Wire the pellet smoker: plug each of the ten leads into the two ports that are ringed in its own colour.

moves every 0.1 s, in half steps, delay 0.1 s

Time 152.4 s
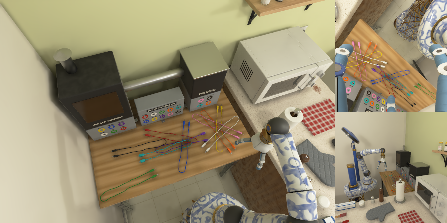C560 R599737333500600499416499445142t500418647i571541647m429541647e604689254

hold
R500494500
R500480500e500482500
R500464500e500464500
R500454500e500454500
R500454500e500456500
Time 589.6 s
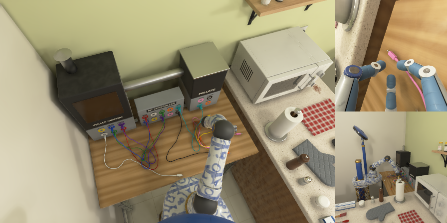C560 R604818394576564506436577495024t500480647i517510647m483510646e558710347

R540518501
R534524502
R524530502
R516532501
R510528499
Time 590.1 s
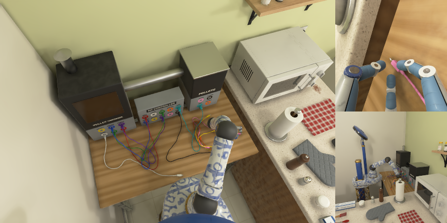C560 R613824395576564506436576495024t500480647i517510647m483510646e563715348

R504520500
R500512500
Rm499502501
R502506500m499504501
Ri500505501
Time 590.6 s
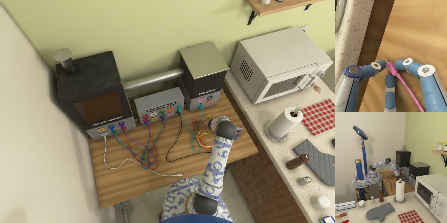C560 R614828395576564507436577495021t500480647i517506646m484506646e563718350

Rt500505500i488497500m511497500
Ri478492491m522491491
Rt500503500i481493492m519492492
Ri484498492m516497492
Ri484500493m516500493
hold
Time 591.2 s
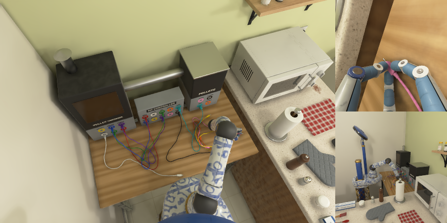C560 R614829395576564507436576495010t500485647i512501646m489501645e563719350

hold
hold
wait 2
R500484500
R500464498
R500442498
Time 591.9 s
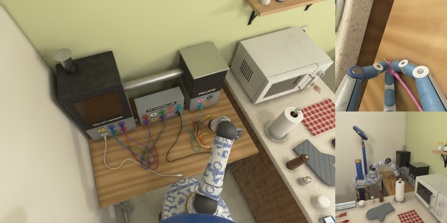C560 R614828395576564507436576495010t500485647i512502646m489502646e563718350

R500424500500498498500e500448468
R498406500500498496500
R496394500501498492500
R494392500501498488500
R492392501501498486500
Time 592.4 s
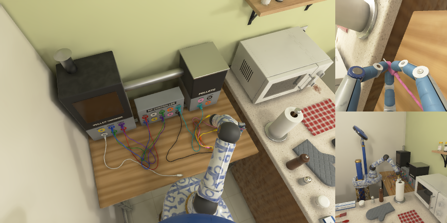C560 R614806395578562508438578494010t500485647i512502646m489502646e561703341

R492390503501498486500
R492392503501496486500
R492392503501496484500
R490392503501496482500
R488392505501496482500
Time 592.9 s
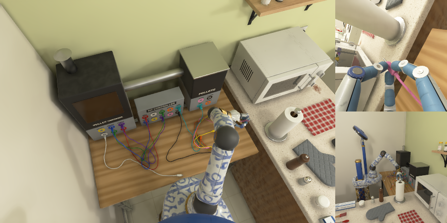C560 R612777395585552512449586493010t500485647i512502646m489502646e554690329

R488392505503496482500
R488392505503496482500
R488392505503496482500e486478463
R486394507503496482500e488480465
R488394507503496482500e486482467
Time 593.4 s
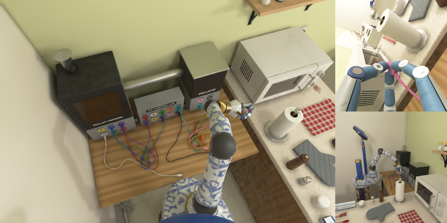C560 R609748397591538516463593493010t500485647i512502646m489502646e548682318

R486392507503496480500
R486392505503496480500
R488394505505494480500
R488394507505494480500
R486392507505496480500
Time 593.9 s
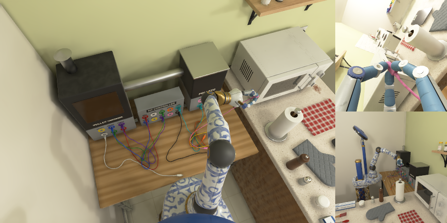C560 R605719399595521521479598495010t500485647i512502646m489502646e544677309

R486394507503496482500
R486394505505494482500
R488394505505494480500
R488392505505494480500
R488394507505494480500
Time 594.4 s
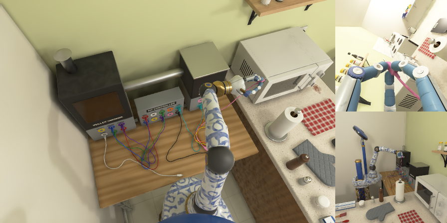C560 R601690400596505526496600499010t500484647i512502646m489502646e542675304

R488392507505496480500
R488394505505496482500
R490394505507494482500
R490392505507494482500
R490392505505494482500
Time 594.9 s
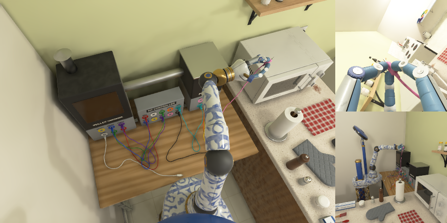C560 R598661402595488530511599504010t500484647i512502646m489502646e541675303

R490394505505494482500
R492392503507496482500
R494394504507496484500
R496404504
R498416504502498494500
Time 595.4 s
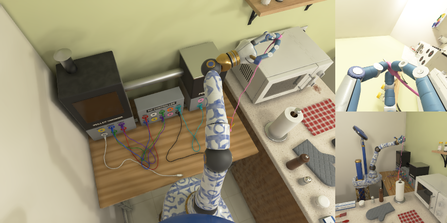C560 R595632403591473533525596509010t500484647i512502646m489502646e541676307

R500436502
R500456502500498496500
R500476500
hold
hold
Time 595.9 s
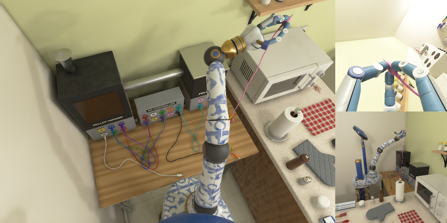C560 R595616404590471534527596510010t500484647i512502646m489503646e541679315

hold
hold
R500500500
hold
hold
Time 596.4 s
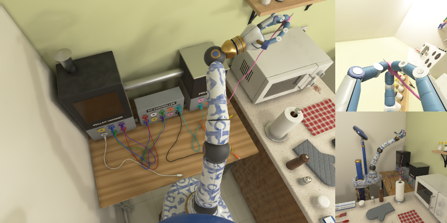C560 R595616404589470534528595510010t500484647i512502646m489503646e541679315

hold
hold
hold
hold
hold
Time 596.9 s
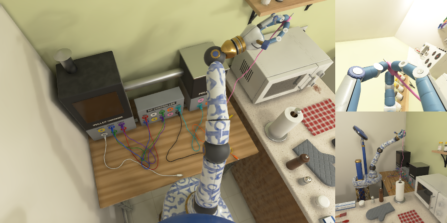C560 R595616404589470534528595510010t500484647i512502646m489503646e541679315

hold
hold
hold
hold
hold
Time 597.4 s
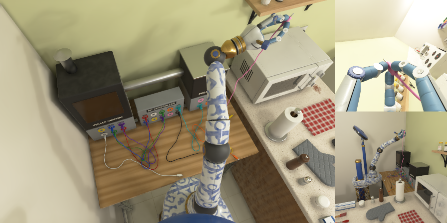C560 R595616404589470534528595510010t500484647i512502646m489503646e541679315

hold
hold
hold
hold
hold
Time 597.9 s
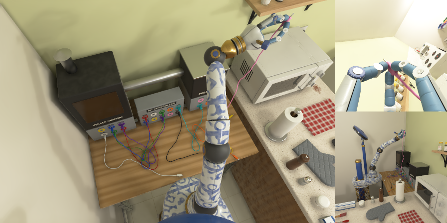C560 R595616404589470534528595510010t500484647i512502646m489503646e541679315

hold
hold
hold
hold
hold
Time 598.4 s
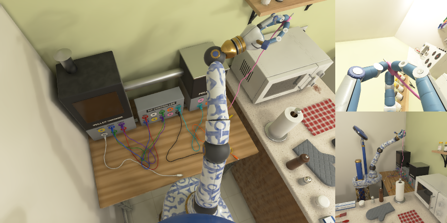C560 R595616404589470534528595510010t500484647i512502646m489503646e541679315

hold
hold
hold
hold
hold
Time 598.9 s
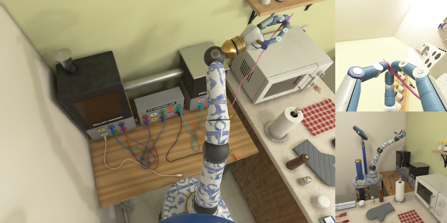C560 R595616404589470534528595510010t500484647i512502646m489503646e541679315

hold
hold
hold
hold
Re514504505
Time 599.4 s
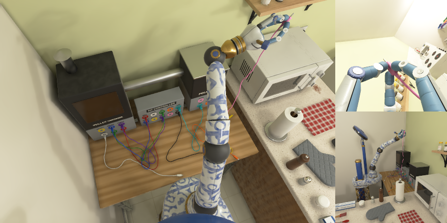C560 R595616404589470534528595510010t500484647i512502646m489503646e541679315

Re524504506
R504500500e528504506
Re528504506
R502500500e528506508
Re527508510
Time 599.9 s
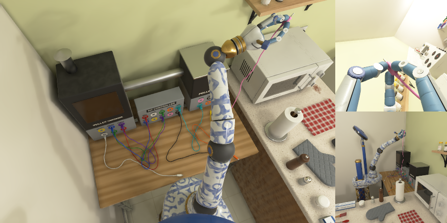C560 R595616404589470534528595510010t500484647i512502646m489503646e546680316

R502500500e529510512
R502500500500500500500e529512514
Re529514518
R502500500e529518520
Re527520524
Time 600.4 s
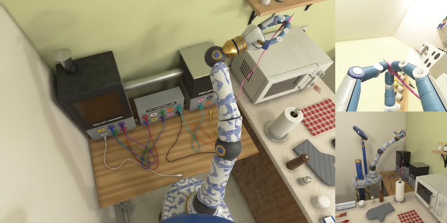C560 R595616404589470534528595510010t500484647i512502646m489503646e554683319

R502502500e526520526
Re522524529
Re520526531
R500500500500500500500e517534541
Re513532541
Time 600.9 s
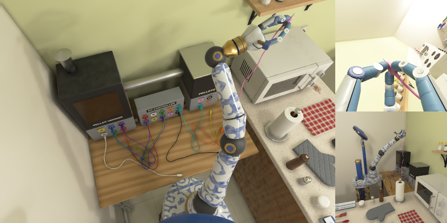C560 R594616403589470534528595510010t500484647i512502646m489503646e560689325

R500500502e504530536
R498500502e500530538
Re496532538
R500502502e492526532
R500502500e495516520
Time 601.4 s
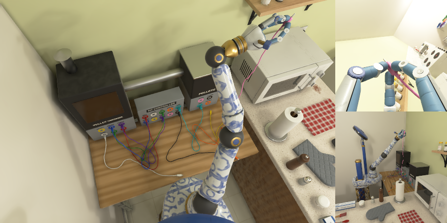C560 R595616404589471535527596510010t500484647i512502646m489503646e561697335

Re498504506
hold
R500498500500502500500
hold
hold
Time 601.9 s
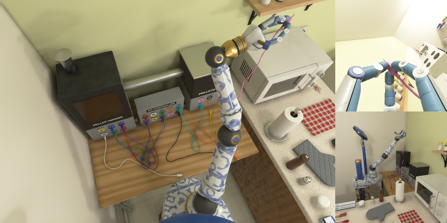C560 R595616404589470534528595511010t500484647i512502646m489503646e560699337

hold
hold
R500500500
hold
hold
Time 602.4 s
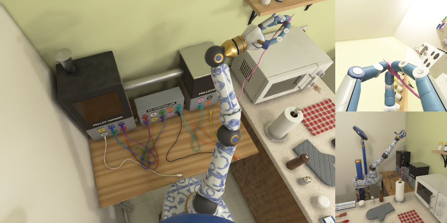C560 R595616404589470533528595510010t500484647i512502646m489503646e560699337

hold
hold
hold
hold
hold
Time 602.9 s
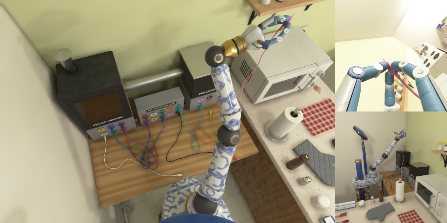C560 R595616404589470533528595510010t500484647i512502646m489503646e560699337

Re499510512
Re493518520
Re488522523
R498502502e483520521
Re485516515
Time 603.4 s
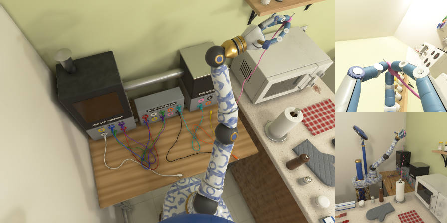C560 R595616404589471534528596511010t500484647i512502646m489503646e558701340

hold
hold
hold
R500498500e509494493
Re518482477
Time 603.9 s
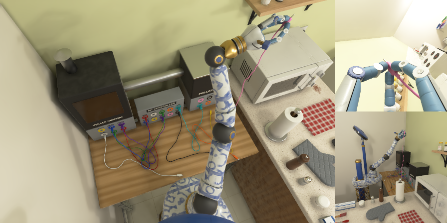C560 R595616404590470533528596511010t500484647i512502646m489503646e557703342

Re522474467
R502498496e518470463
Re515468461
Re510470463
R500498498e502470462
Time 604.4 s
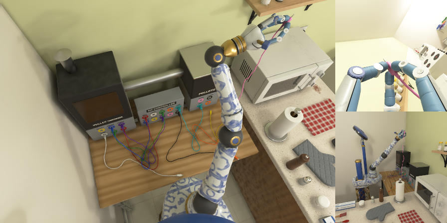C560 R595616404590470533528595510010t500484647i512502646m489503646e561697335

Re496468462
R498496498e490470461
R498496496500498500500e488470463
Re484472467
Re478474469
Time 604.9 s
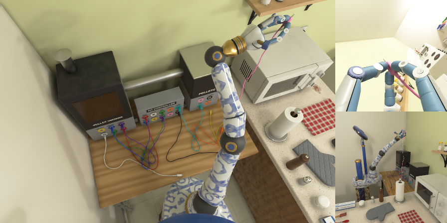C560 R595616404589469533529595510010t500484647i512502646m489503646e560689325

R498498500e474476472
Re471478476
Re469482480
hold
hold
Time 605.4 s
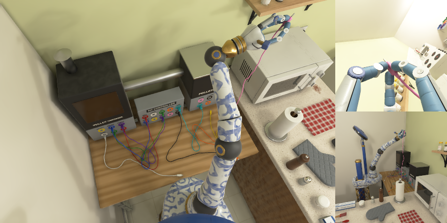C560 R595616404589470533528595510010t500484647i512502646m489503646e553683319

hold
hold
hold
hold
R483500489500506496500
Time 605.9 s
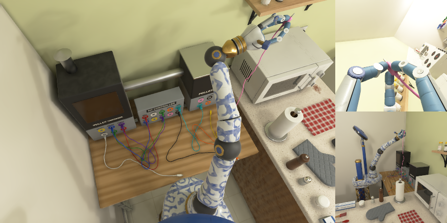C560 R595616404589470534528595510010t500484647i512502646m489503646e552683318

R463500478503512492500
R456498473503516490500
R458498475501518490500
R459500477501516492500
R458502475501516492500
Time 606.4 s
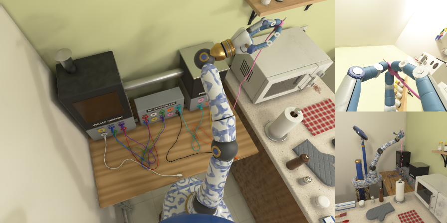C560 R586616398590463523536593507010t500484647i512502646m489503646e549682317

R458500473501516490500
R458500475501516490500
R460502475501518490500
R460500475501518490500
R460500475501516490500
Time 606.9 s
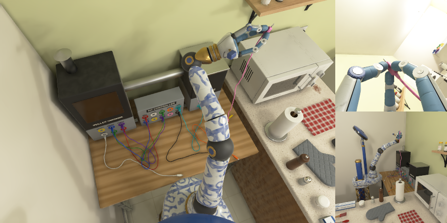C560 R574616391589455509545589502010t500484647i512502646m489503646e545681318

R458500475503516492500
R460500475503516492500
R460502475501516490500
R460500475501518490500
R462500475501516490500
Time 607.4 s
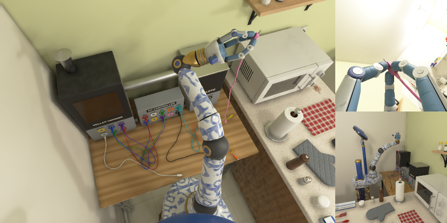C560 R563616384585447496552585496010t500484647i512502646m489503646e541681318

R469500482501512492500
R481498487502508494500
R490500493502506498500
R496500500500502500500
hold
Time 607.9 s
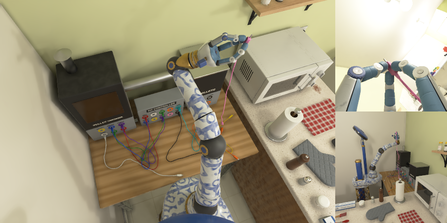C560 R557616380582444488556583492010t500484647i512502646m489503646e539682320

hold
hold
hold
hold
hold
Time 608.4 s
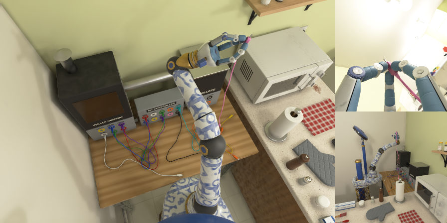C560 R557616380582444489556583492010t500484647i512502646m489503646e539682320

hold
hold
hold
hold
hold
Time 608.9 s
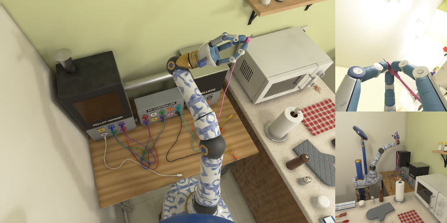C560 R557616380582444489556583492010t500484647i512502646m489503646e539682320

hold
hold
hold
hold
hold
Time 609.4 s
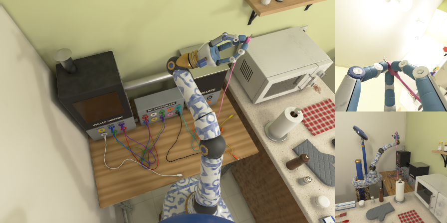C560 R557616380582444489556583492010t500484647i512502646m489503646e539682320

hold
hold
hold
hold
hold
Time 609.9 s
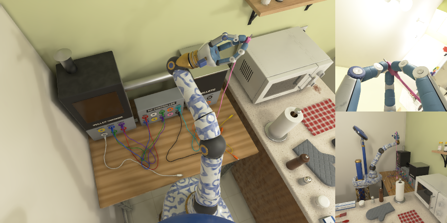C560 R557616380582444489556583492010t500484647i512502646m489503646e539682320

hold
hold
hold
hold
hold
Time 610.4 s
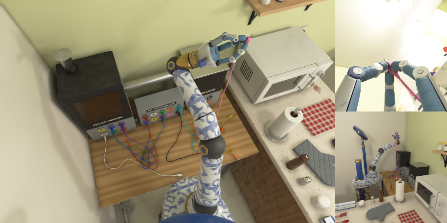C560 R557616380582444489556583492010t500484647i512502646m489503646e539682320

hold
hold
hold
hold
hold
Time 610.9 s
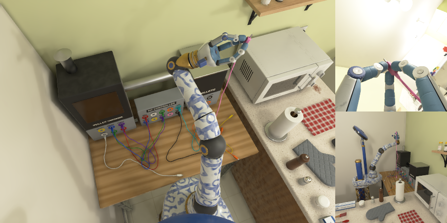C560 R557616380582444489556583492010t500484647i512502646m489503646e539682320

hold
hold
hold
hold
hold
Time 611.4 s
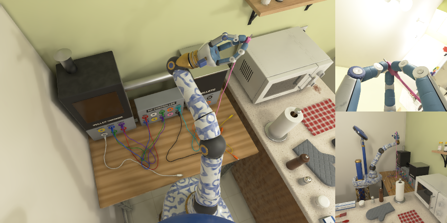C560 R557616380582444489556583492010t500484647i512502646m489503646e539682320

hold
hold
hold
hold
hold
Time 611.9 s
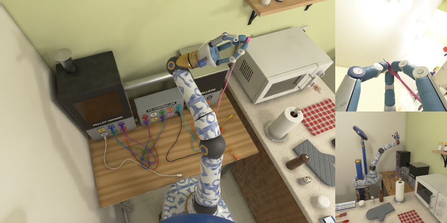C560 R557616380582444489556583492010t500484647i512502646m489503646e539682320

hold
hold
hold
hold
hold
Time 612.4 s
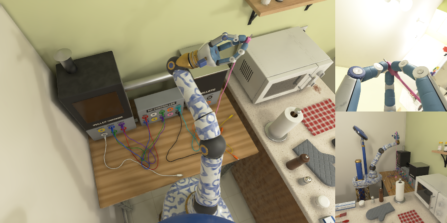C560 R557616380582444489556583492010t500484647i512502646m489503646e539682320

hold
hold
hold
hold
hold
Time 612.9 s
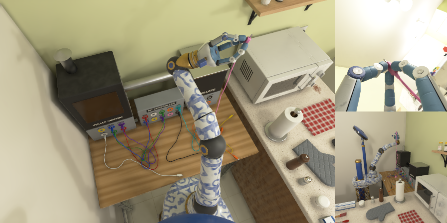C560 R557616380582444489556583492010t500484647i512502646m489503646e539682320

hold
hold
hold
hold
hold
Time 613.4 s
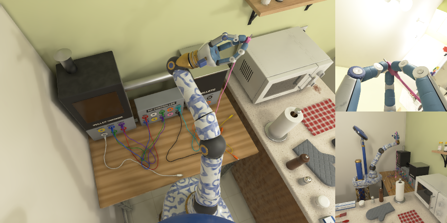C560 R557616380582444489556583492010t500484647i512502646m489503646e539682320

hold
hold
R482502497500494500500
R462504494500488500500
R450504491500484500500
R450504493500484500500
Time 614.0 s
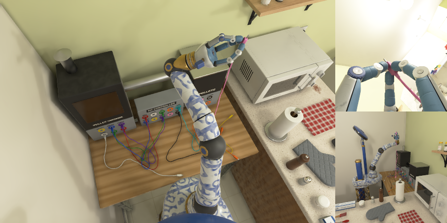C560 R553617380582444492556583494010t500484647i512502646m489503646e538681318

R454504495500484500500
R454504495500484500500
R452504493500484500500
R452504493500484500500
R454506493500484500500
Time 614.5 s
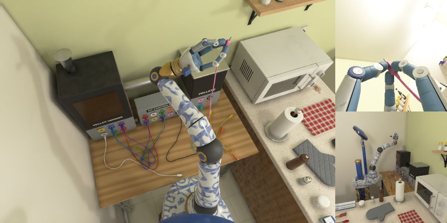C560 R540618378582443505556582503010t500484647i512502646m489503646e535679314

R454506493500484500500
R454504493500484500500
R454504493500484500500
R454504493500484500500
R454504495500484500500
